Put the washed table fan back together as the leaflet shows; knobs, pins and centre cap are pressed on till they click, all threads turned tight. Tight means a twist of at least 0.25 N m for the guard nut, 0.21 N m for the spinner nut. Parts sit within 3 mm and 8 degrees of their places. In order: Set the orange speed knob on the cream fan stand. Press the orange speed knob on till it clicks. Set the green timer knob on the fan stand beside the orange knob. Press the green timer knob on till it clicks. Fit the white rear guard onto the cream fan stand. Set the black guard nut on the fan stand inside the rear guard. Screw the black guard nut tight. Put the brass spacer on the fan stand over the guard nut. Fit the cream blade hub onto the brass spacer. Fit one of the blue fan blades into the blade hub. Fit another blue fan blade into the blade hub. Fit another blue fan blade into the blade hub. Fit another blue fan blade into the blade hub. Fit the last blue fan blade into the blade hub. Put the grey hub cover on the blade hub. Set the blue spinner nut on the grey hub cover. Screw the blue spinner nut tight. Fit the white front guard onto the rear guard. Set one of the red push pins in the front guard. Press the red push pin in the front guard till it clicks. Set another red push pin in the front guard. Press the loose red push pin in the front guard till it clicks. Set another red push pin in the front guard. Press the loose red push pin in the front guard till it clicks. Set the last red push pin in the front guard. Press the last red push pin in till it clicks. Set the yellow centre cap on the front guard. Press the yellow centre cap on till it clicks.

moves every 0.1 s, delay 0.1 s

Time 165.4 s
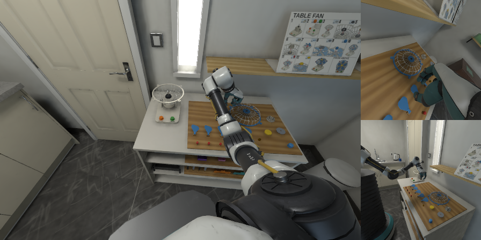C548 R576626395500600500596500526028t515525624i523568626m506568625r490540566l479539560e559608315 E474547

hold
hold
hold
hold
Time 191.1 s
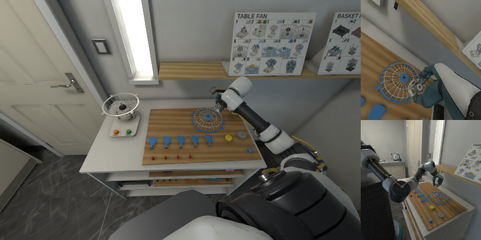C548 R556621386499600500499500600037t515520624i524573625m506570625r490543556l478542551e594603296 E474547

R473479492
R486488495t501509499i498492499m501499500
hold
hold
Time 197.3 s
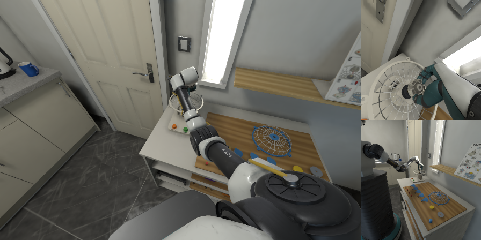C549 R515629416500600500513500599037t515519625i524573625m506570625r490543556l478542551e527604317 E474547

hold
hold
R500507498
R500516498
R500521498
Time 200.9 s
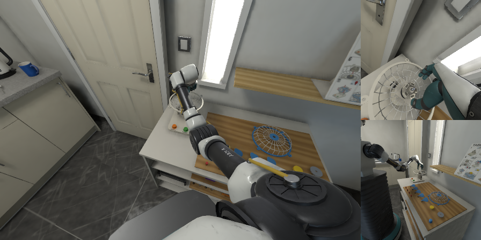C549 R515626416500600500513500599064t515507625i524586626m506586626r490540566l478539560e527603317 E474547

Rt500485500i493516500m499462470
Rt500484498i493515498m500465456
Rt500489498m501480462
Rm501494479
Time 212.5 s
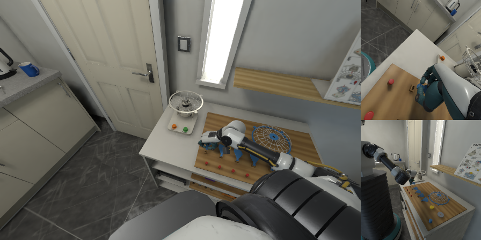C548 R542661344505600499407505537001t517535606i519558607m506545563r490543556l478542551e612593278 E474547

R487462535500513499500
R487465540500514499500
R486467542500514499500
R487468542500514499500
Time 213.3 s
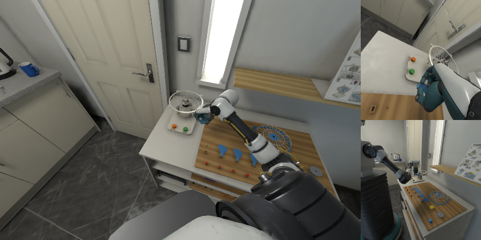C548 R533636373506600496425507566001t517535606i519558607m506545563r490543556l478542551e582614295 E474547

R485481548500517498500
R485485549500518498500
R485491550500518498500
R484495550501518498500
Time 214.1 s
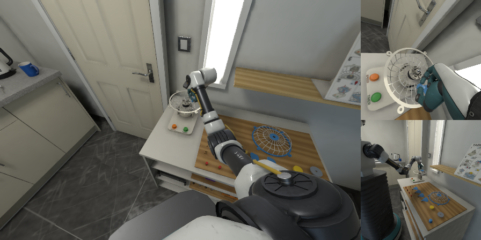C549 R522629409507599491461511591001t517535606i519558607m506545563r490543556l478542551e539604319 E474547

R494499524501509498500
hold
hold
hold
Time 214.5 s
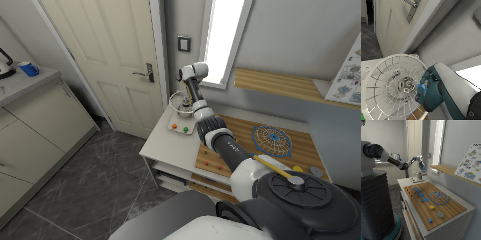C549 R520629417507599491470511595001t517535606i519558607m506545563r490543556l478542551e534597322 E474547

Rt501507497i501493496
hold
hold
R500498498
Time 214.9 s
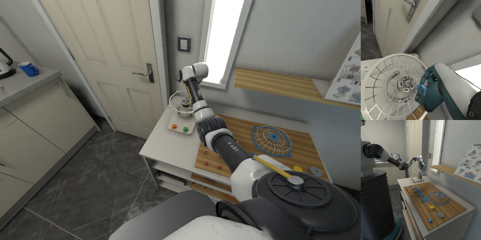C549 R520629417508599491470511595001t517535606i518558607m506545563r490543556l478542551e534598322 E474547

hold
hold
R500498498
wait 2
R500503498502502505500
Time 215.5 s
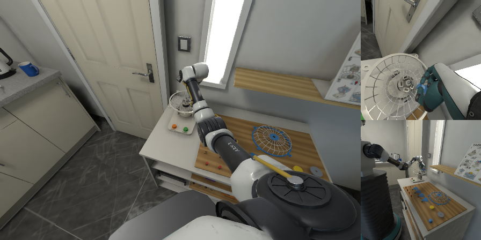C549 R520629417508599491470511595001t517535606i518558607m506545563r490543556l478542551e534598322 E474547

R500509498504504509500
R500514498506506512500
R500512499506506511500
R500507499504504508500
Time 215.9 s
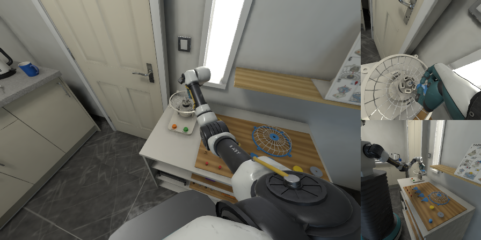C549 R520633417498600495474504596001t517535606i518558607m506545563r490543556l478542551e538603320 E474547

hold
hold
hold
hold
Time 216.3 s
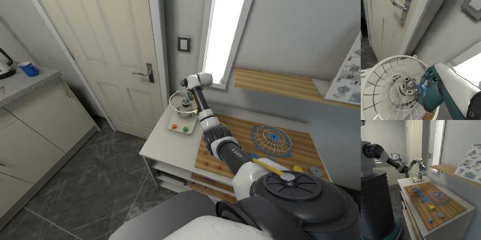C549 R519635417491600499477499597001t517535606i518558607m506545563r490543556l478542551e540606318 E474547

R499501498
R499503498
R499505498
R500504499
R500503499
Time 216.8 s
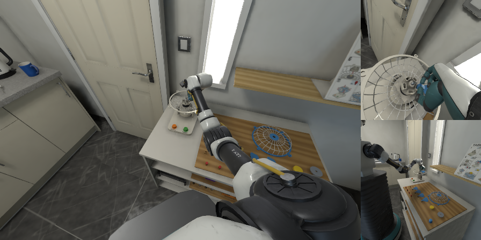C549 R519637417491600499477499597001t517535606i518558607m506545563r490543556l478542551e540606317 E474547

hold
hold
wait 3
R499497498
hold
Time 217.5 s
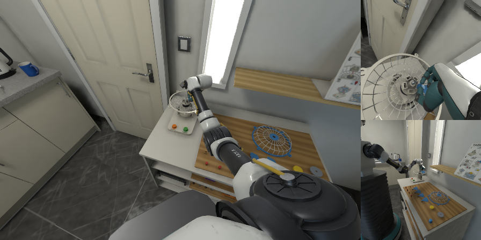C549 R519638417491600499477499597001t517535606i518558607m506545563r490543556l478542551e540606317 E474547

hold
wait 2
R499502498
R499505498t501505498i501494497
R499505498t500502499i500498499
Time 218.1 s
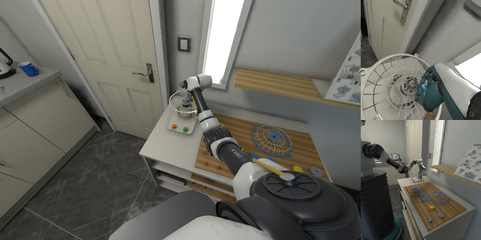C549 R519638417491600499477499597001t517535606i518558607m506545563r490543556l478542551e540606317 E474547

Rt500499500i500501500
Rt500496501i500503500
hold
Rt500498500i500503500m500500502r500499501l500499501
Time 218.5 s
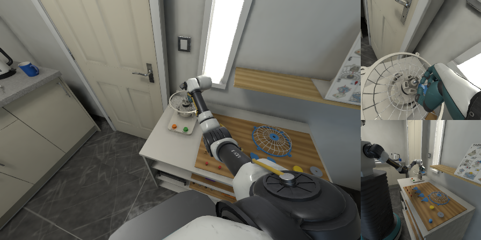C549 R519639417491600499477499597004t517533607i518559607m506545563r490543556l478542551e540607317 E474547

R500496499i499502501m500499506r500497503
R500489499m500498507r500500505l501498505
R500480499m500499507r500499504l501499503
R500473499i500501500m500500505r500500507l500499503
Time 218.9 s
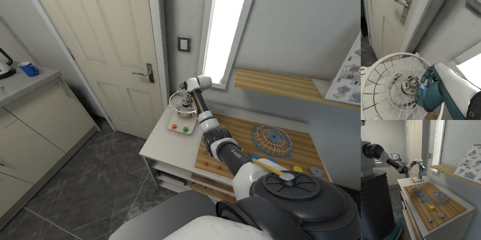C549 R519639417491600498477499597006t517532606i518562608m506544568r490541558l478540553e540606317 E474547

R500472498t500499500m500501503r500499505l501498503
R500479498m500500502r500500504
Rm500500502r500500502l501499502
Rl500500501
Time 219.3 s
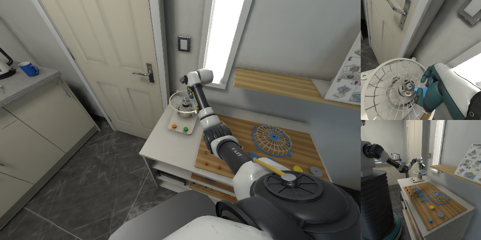C549 R519629417491600499477499597007t517531606i518563608m506543573r490540565l479538557e540604319 E474547

hold
Rl500501501
R503495492500496500500t500502499i500499499l500501501
R509491480500489499500t501504498i501496498m500500498r500500498l500501500
R516487466500480498500t500501500i500499500m500501500r500500499l500500501
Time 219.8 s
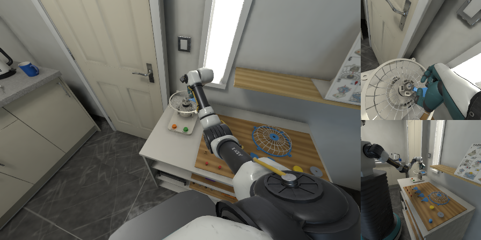C549 R520629416491600498474499597006t517532606i518563607m506543574r490540566l479539559e543606317 E474547

R521484456500473498500t500503499i500497499m500500498r500500498l500500499
R524484452500470498500t500505498i500495498m500500497r500500497l501500497
R525486451500468497500t500499501i500501501m500500501r500500501l500500501
R527492454499469497500
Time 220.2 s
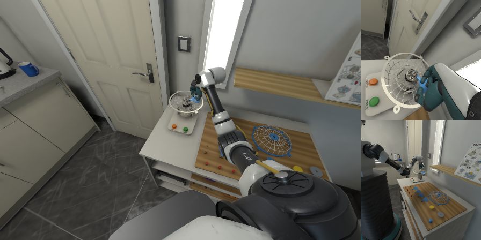C549 R528624401495600497445500583000t518536604i519558606m506543571r490540563l479539557e563609312 E474547

R531498456499471498500m500500502r500500502l500500502
R537508460499474499500m500500501r500500501
R543517462500477499500
R548526466500480499500
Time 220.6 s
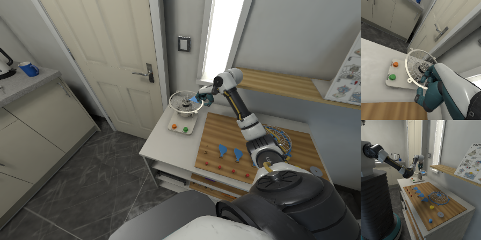C549 R541625386500600496419502558005t518533606i518562608m507543574r490540566l479539559e590600303 E474547

R550531469500482499500
R550534473500483500500
R550535475500483499500
R551535475501483499500
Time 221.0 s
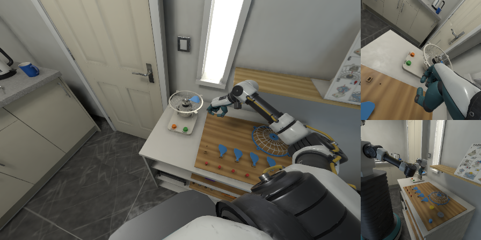C548 R559637375502600497407503537005t518533606i518562608m507543574r490540566l479539559e609582294 E474547

R550535475501483499500
R550535474501483499500
R549535474500483499500
R546532476500484499500
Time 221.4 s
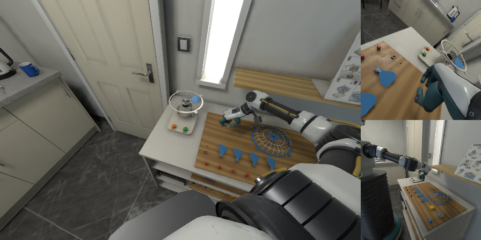C548 R578651366504600499402504517005t518533606i518562608m507543574r490540566l479539559e613574292 E474547

R540528478500486499500
R528519484500490499500
R514509491
hold
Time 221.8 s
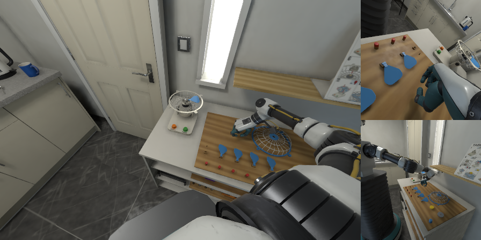C548 R592661360505600500400505501005t518533606i518562608m507543574r490540566l479539559e612579290 E474547

hold
hold
hold
hold
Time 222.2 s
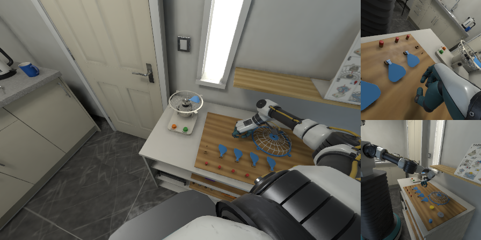C548 R592662359505600500400505500005t518533606i518562608m507543574r490540566l479539559e612579290 E474547

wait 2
B501503498
B505510492
B512520484
B519531474
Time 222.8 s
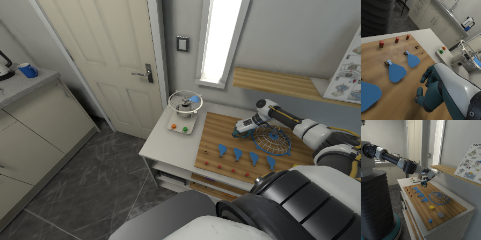C548 R591662359505600500400505500005t518533606i518562608m507543574r490540566l479539559e610579290 E474547

R495496500 B524541467
B529549461
B533555456
B535558452
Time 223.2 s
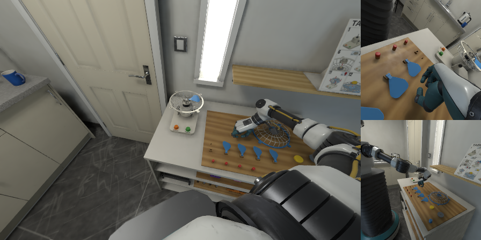C548 R592661360505600500400505500005t518533606i518562608m507543574r490540566l479539559e612579291 E474547

B535558451
B536558452
B534554455
B530550459
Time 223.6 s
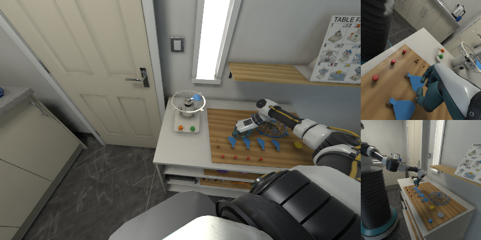C548 R593661360505600500400505501005t518533606i518562608m507543574r490540566l479539559e612579291 E474547

B525542465
B520534472
B514523481
B507513490
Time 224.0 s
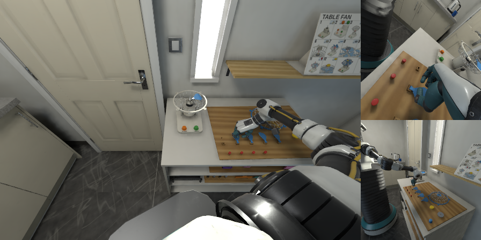C548 R594661360505600500400505500005t518533606i518562608m507543574r490540566l479539559e614580291 E474547

hold
hold
hold
hold
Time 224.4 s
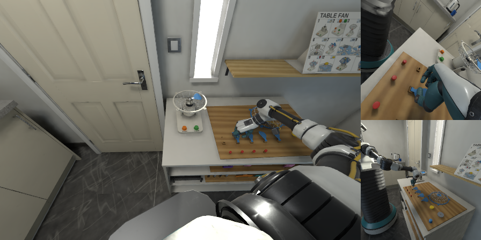C548 R593662360505600500400505501005t518533606i518562608m507543574r490540566l479539559e611580290 E474547

hold
hold
hold
hold
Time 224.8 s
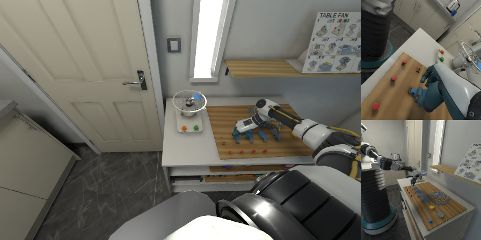C548 R593661360505600500400505500005t518533606i518562608m507543574r490540566l479539559e612579290 E474547

R500500499
R500506499
R501512498
R501516498500501500500
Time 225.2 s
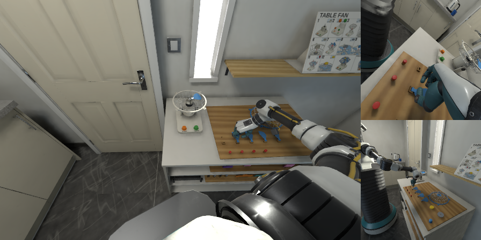C548 R593664359505600499400505500005t518533606i518562608m507543574r490540566l479539559e611582290 E474547

R501515499
R500510499
hold
hold
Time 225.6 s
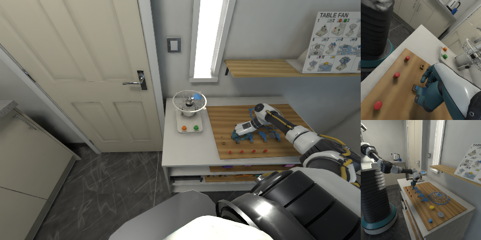C548 R593669359505600499400505501005t518533606i518562608m507543574r490540566l479539559e609587290 E474547

hold
R500503500
R500509501
R500513500
R499512499
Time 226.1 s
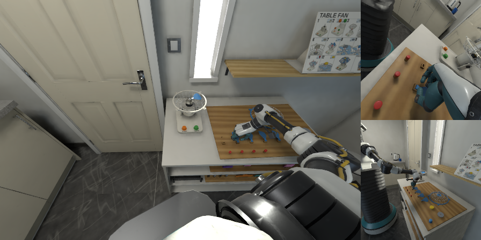C548 R594671360505600500400505501005t518533606i518562608m507543574r490540566l479539559e606591290 E474547

R499507499
hold
hold
Rt500505500i500495500
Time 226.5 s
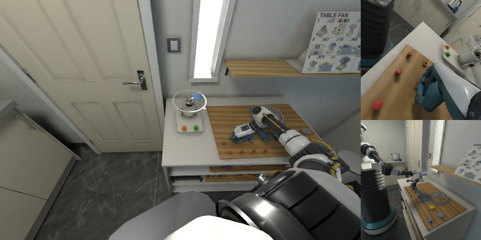C548 R594674360505600500400505501005t518533606i518562608m507543574r490540566l479539559e605594290 E474547

hold
Rt500502500i500499500
Rt500501498i500498498
Rt500502498i500498498m500500498r500500498l500501498
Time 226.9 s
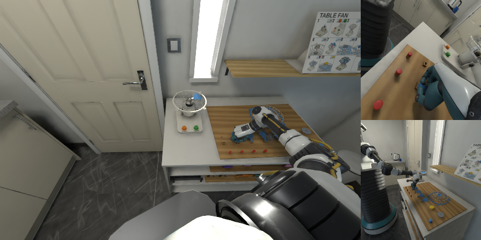C548 R594674360505600500400505501001t517535606i518559608m507543574r490540566l479539559e605593291 E474547

Rm500500497r500500497
Rt501503499m500500497l501500497
Rm500500497r500500497l500500498
Ri500498499m500500497r500501498l500500498
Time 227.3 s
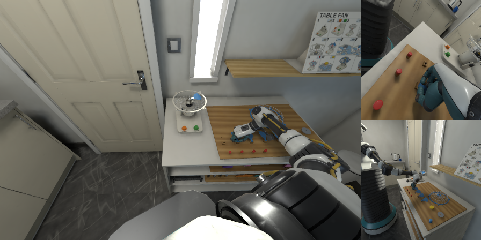C548 R594674360505600500400505501001t518535606i518558607m507544571r490540563l479539556e605594290 E474547

R499498499
Rr500501499
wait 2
R499497499
hold
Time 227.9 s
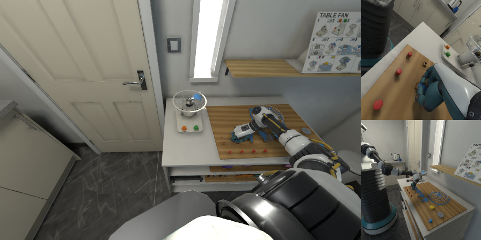C548 R594674360505600500400505501001t518535606i518558607m507544569r490541561l478540555e605594290 E474547

R499496499t500503499
R499496499i500497500
R499495499t500504498i500497499m500500499r500500499l500501499
R499489499t501505498i501496498m500501498r500501498
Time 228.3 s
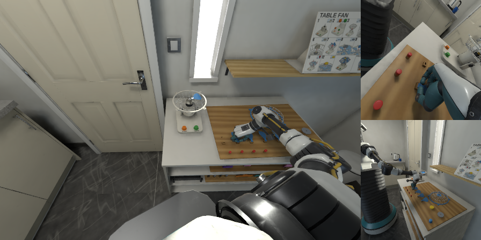C548 R594673360505600499400505501000t518536606i518558608m507543568r490541561l478540555e605593290 E474547

R499481499t501506498i501495498l500501498
R499469500t501506497i501494497m500501498r499501498
R497460501t501507497m500500498r499501498l500501498
R493458506500504500500i501493496m500500497r500501498
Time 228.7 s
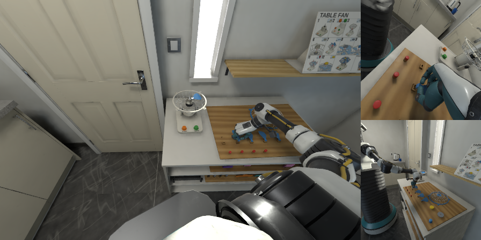C548 R593664360505600500400505501000t518536606i518558608m507545566r490542558l478541553e611583290 E474547

R487463513500511500500t501508496r500501498l500501498
R481471519500518500500
R478475524500522499500
R477477526501523499500
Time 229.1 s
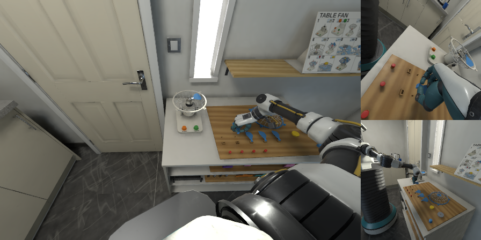C548 R588653367506600498402506520000t518536606i518558608m507545564r490543556l478542551e613572292 E474547

R477477528501523499500
R477477527501522499500
R476478527500523500500
R476478527500523500500
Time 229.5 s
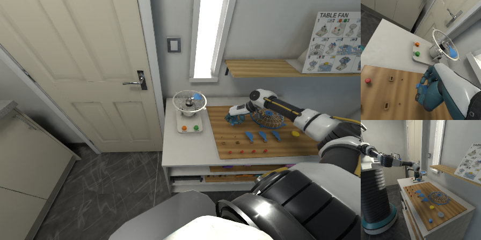C548 R580645377506600497412507547000t518536606i518558608m507545564r490543556l478542551e612574293 E474547

R476479527500523499500
R476479527501522499500
R476479526501522499500
R475481526501523499500
